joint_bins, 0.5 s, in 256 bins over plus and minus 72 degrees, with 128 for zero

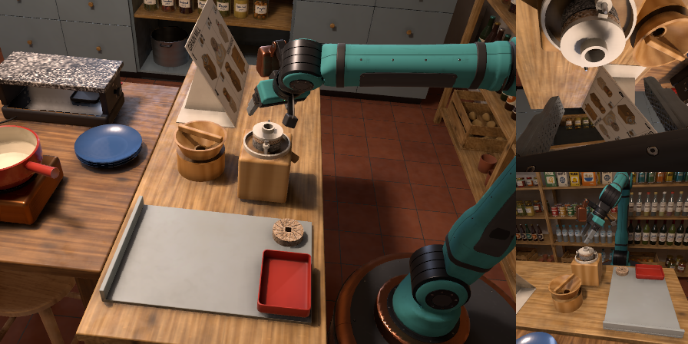R joints -10 -17 114 -35 64 69, 570 -24 254, 41 -45 -79, 74 67 0, 88. Camera 289 908 860, 23 -73 -64, -94 -35 5

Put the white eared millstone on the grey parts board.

128 129 135 125 121 133 120
